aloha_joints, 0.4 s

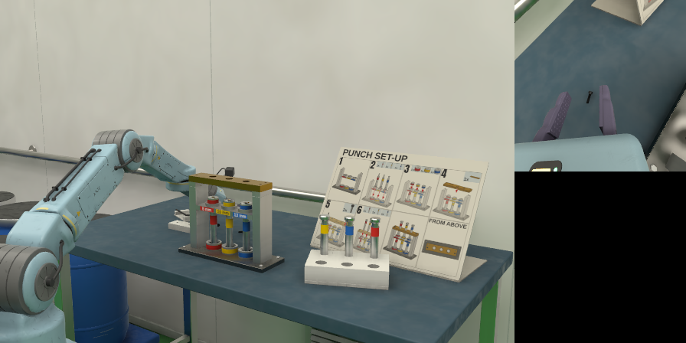R joints -21 59 -6 59 -80 61 -95, 811 91 80, 58 -61 -54, -72 -69 1, 45. Torso joints 377. Base. Camera -463 -901 497, 80 58 -18, 59 -81 0
[-0.364, 1.038, -0.109, 1.028, -1.388, 1.071, -1.652, 0.62, 0.377, 0.000, 0.000, 0.000]

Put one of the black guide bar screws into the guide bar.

[-0.373, 1.108, -0.114, 0.979, -1.387, 1.066, -1.618, 0.37, 0.377, 0.000, 0.000, 0.000]
